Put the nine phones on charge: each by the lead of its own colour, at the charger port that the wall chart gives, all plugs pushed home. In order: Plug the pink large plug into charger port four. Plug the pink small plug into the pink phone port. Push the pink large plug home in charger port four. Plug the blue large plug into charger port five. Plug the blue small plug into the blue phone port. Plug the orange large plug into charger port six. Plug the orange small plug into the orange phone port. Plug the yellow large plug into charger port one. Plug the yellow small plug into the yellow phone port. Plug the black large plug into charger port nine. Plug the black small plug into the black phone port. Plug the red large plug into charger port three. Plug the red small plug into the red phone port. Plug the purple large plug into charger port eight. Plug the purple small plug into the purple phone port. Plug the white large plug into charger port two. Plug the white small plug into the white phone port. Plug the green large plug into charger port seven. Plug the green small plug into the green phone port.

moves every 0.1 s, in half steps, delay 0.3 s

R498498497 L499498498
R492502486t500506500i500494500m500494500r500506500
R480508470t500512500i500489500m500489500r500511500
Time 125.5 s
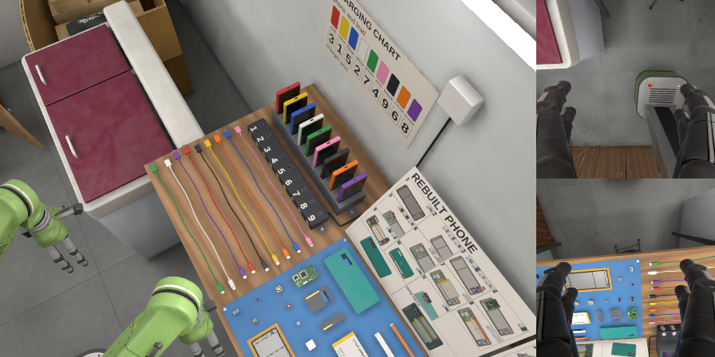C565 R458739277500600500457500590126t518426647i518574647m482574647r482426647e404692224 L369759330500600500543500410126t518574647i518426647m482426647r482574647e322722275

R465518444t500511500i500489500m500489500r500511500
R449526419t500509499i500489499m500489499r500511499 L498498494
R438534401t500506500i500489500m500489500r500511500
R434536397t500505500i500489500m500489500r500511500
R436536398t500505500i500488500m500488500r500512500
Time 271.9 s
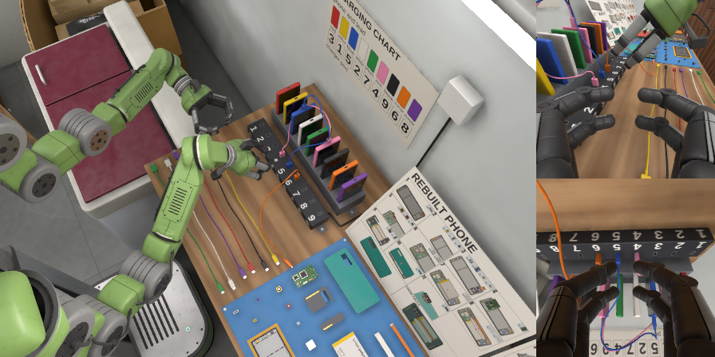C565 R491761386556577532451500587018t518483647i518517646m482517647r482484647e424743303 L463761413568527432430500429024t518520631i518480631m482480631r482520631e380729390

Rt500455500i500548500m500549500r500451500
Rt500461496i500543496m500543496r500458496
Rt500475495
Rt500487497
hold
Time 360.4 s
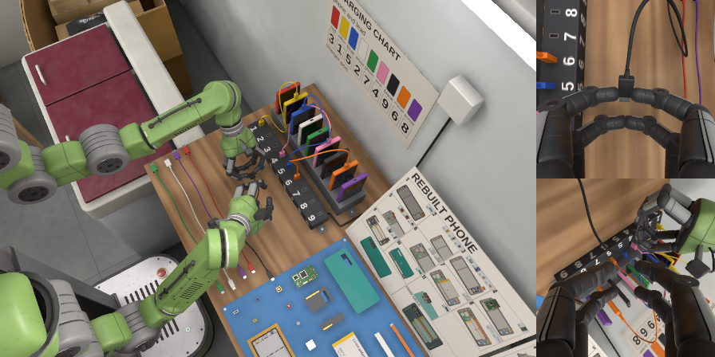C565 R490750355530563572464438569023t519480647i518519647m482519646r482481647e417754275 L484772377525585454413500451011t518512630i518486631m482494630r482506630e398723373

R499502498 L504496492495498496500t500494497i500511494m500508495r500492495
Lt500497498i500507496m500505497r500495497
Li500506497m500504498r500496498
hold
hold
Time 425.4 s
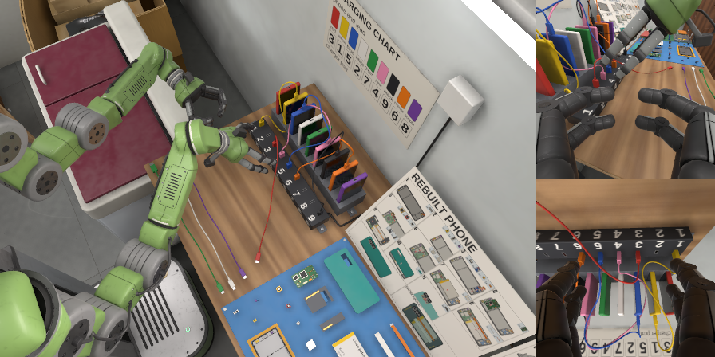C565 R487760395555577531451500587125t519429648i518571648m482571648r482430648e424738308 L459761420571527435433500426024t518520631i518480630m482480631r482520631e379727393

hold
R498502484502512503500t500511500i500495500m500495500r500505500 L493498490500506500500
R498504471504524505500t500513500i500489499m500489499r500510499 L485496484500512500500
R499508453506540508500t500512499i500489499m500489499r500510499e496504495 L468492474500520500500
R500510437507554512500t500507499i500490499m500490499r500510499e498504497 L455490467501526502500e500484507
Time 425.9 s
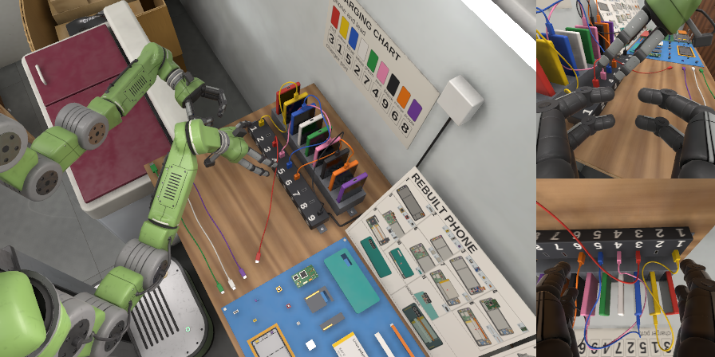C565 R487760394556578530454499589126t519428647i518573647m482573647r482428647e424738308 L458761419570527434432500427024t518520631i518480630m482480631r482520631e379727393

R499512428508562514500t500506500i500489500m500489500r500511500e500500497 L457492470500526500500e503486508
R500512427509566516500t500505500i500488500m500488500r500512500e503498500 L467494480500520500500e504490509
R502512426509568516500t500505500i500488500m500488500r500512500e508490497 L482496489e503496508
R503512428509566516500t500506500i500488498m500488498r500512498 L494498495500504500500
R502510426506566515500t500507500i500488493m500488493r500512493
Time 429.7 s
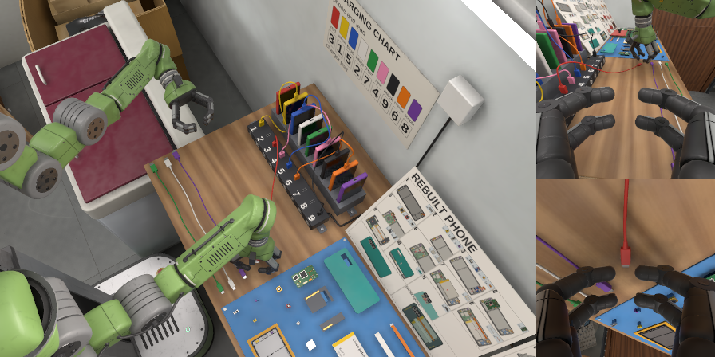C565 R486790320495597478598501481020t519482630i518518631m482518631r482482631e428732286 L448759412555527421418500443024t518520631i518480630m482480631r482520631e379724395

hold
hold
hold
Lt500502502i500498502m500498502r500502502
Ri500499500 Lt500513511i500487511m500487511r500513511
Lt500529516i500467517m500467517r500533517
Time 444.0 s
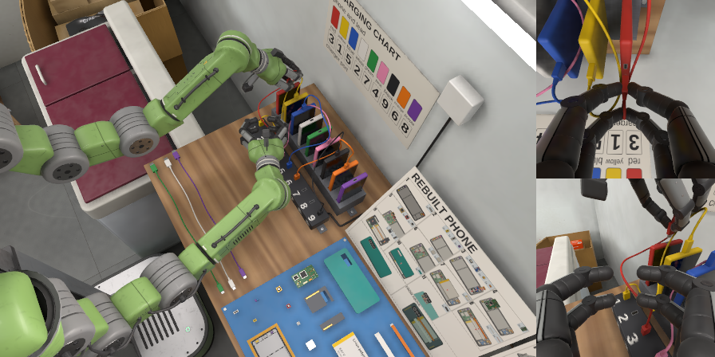C565 R491752411491524597600500510024t519480631i518520630m482520630r482480630e439736299 L512740441557575532451500587001t519507646i518490646m482494647r482504646e413722386

L498502497499508498500
L496506498496514498500
L496508498496514498500
L497506500496508498500
L497508500
L498508497
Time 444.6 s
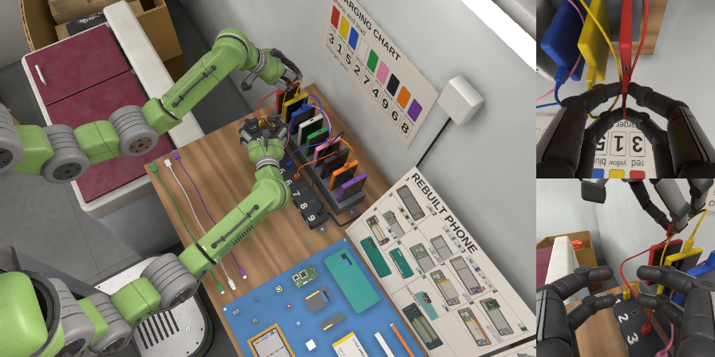C565 R491752411491524597600500510024t519480631i518520630m482520630r482480630e439736299 L511741441560575526458502591001t519507646i518490646m482494647r482504646e412723387

L499512496
L499514496
L498518497
L499524498
L499528498
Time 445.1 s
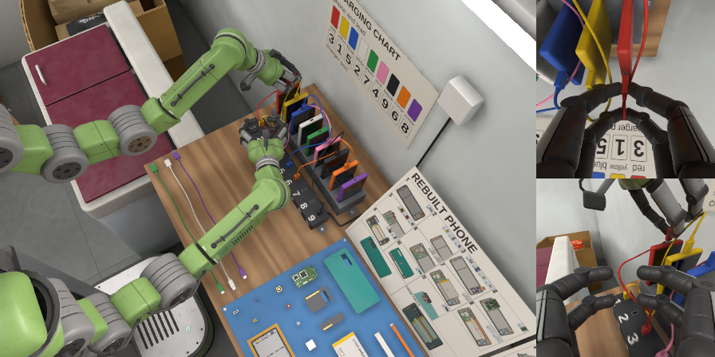C565 R491752411491524597600500510024t519480631i518520630m482520630r482480630e439736299 L511743441561575525459504591001t519507646i518490645m482494647r482504646e411724388

L499532498
L499532498
hold
hold
L500514500
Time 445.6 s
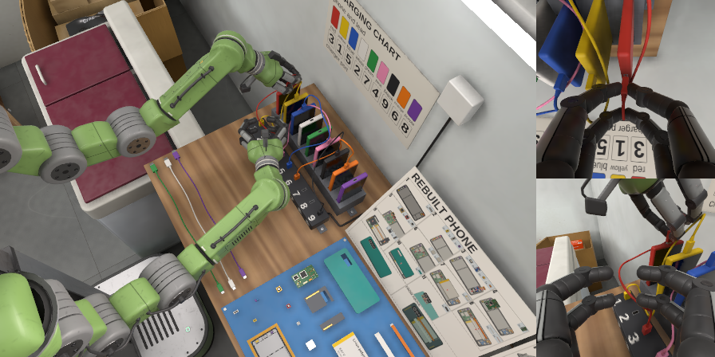C565 R490752411491524597600500510024t519480631i518520630m482520630r482480630e440736299 L511744441562574525459504591001t518507645i518490645m482494647r482504646e411724388

L498498501
L500490500
L499484498
L496480495
L495478496
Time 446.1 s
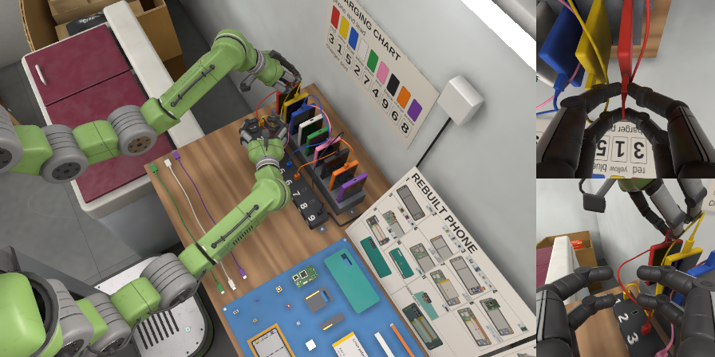C565 R491753412491524597600500510024t519480631i518520630m482520630r482480630e440736299 L511743441561576525459504591001t519507645i518490646m482494647r482504646e412723388

hold
hold
L500496497
hold
L498496497
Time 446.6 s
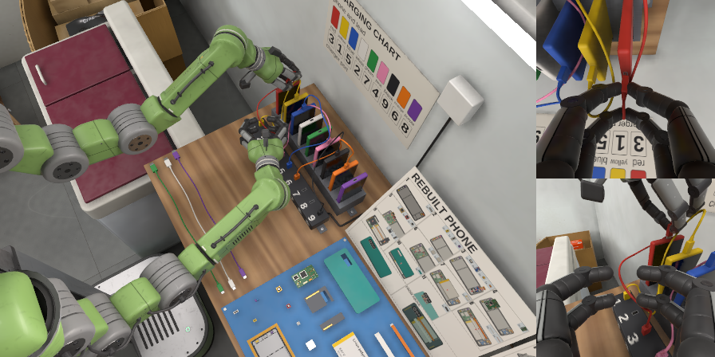C565 R491752411491524597600500510024t519480631i518520630m482520630r482480630e439736298 L511741441561575525459504591001t519507645i518490646m482494647r482504646e412723388

hold
hold
L499500498496498505500
L501504502492496509500
L501504502492498506500
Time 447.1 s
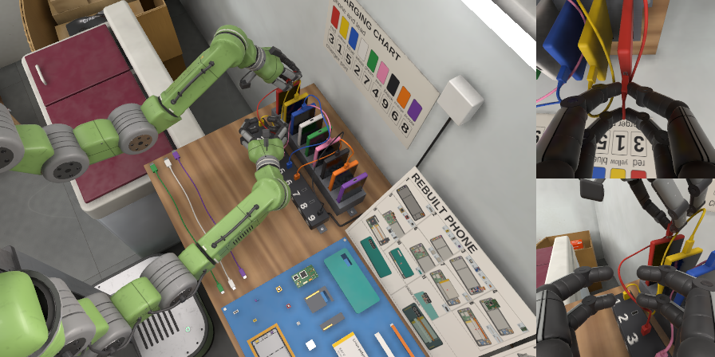C565 R491752411491524597600500510024t519480631i518520630m482520630r482480630e439736298 L511740441561575525459504591001t519507645i518490646m482494647r482504646e412722388

L497504500495498504500
L496504498
L498504497
L498508497
L498512497
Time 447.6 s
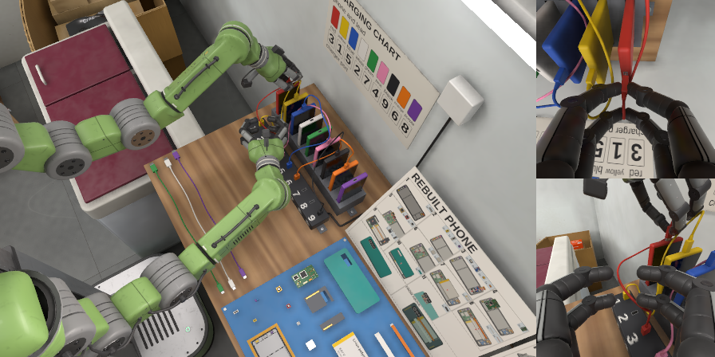C565 R491753412491524597600500510024t519480631i518520630m482520630r482480630e439736298 L512742442557579522456506590001t519507645i518490646m482494647r482504646e414719389

L498516497
L498520497
L498526497
L499530498
L499530498
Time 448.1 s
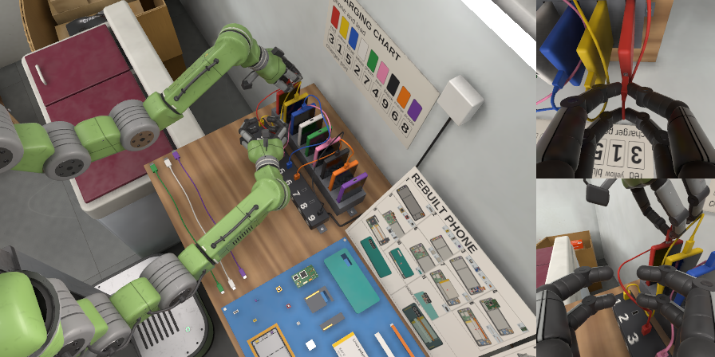C565 R491752411491524597600500510024t519480631i518520630m482520630r482480630e439736299 L512744442558579522457506590001t518507645i518490645m482494647r482504646e414720389

hold
hold
L498520497501498504500
L498506497504496505500
L498504497506492505500
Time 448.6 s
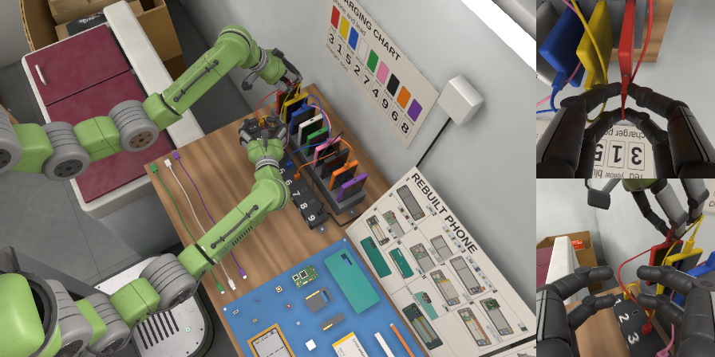C565 R491752411491524597600500510024t519480631i518520630m482520630r482480630e440736299 L512745442557579523456506590001t518507645i518490645m482494647r482504646e414721389

L498502497509490506500
L498506497
L498512497
L496516498
L497522500
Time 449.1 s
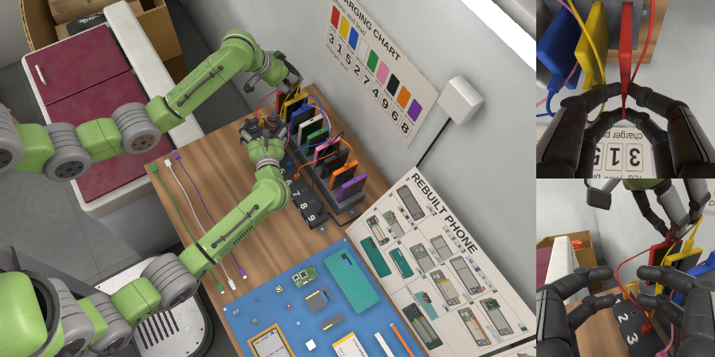C565 R491752411491524597600500510024t519480631i518520630m482520630r482480630e439736299 L512745441553579529451500587001t518507645i518490646m482494647r482504646e415721387

L497524500
hold
L499524498
hold
L497524500
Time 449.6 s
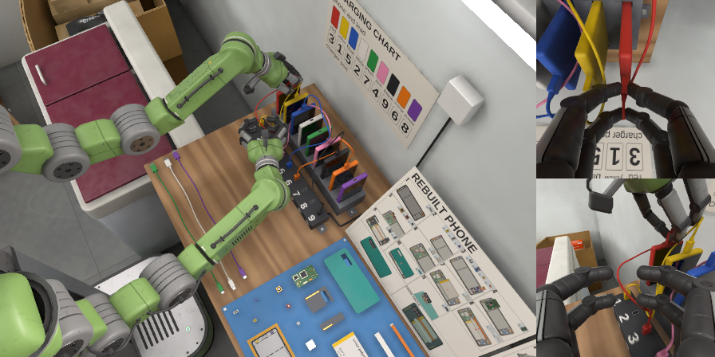C565 R491752411491524597600500510024t519480631i518520630m482520630r482480630e440736299 L512745441554579530451500587001t518507645i518490645m482494647r482504646e415721387

hold
R502500499 Lt500472481i500541471m500542467r500459467
R504500489 L499516498t500480488i500532481m500532478r500469478
R508498474502500499500 L498508497t500496497i500512495m500509493r500492494
R513496458503500500500 L499504496t501508501i500496501m500492500r500510500
R515496444504500502500 L499502496t501509501i500493501m500489500r500513500
R519494433506500501500 L494500495500500503500t501509501i500491501m500487501r500515501
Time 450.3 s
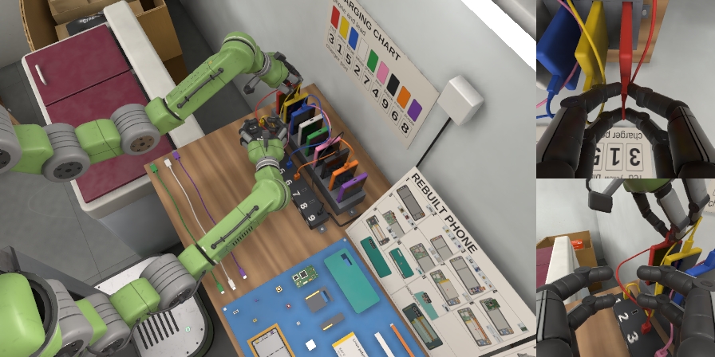C565 R491752410491524597600500510024t519480631i518520630m482520630r482480630e439737297 L512745441553579530451500587001t518507645i518490646m482494647r482504646e415721387

R520494427506500501500 L488498491498500504500t500505501i500494501m500489501r500508501
R521494424506498501500 L480498487496500505500t500501500i500498500m500492501r500502501
R522494423506498501500 L475500484496500508500t500499500
R522496423506498501500 L470500483496500511500t500498500i500501500
R523494425507500500500e505500486 L468500481496500511500m500499501e498508497
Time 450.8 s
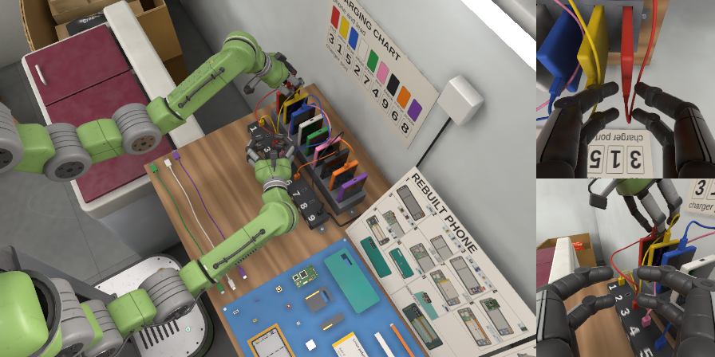C565 R497751393491520598600500509024t519480631i518520630m482520630r482480630e437739288 L511745440551581529451500587020t519518647i518483647m482482646r482518646e415721386

R523496425 L459496476496500508500m500501500
R523496425504500499500 L448492471495500506500m500504500
R522494423506498501500 L436480465496500505500
R522494426506498501500 L426470458498500504500m500504500
R521494432506498501500 L418460454
